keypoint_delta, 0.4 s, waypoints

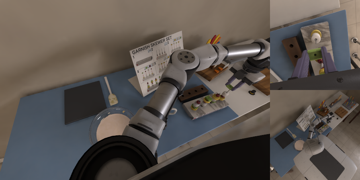R 509 448 376, -1 100 1, 34 1 -94, 27. Base. Head -22 52. Camera 606, 0 79 61, 100 0 0

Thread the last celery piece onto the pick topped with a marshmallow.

R512502501501500495498500503 B500500500
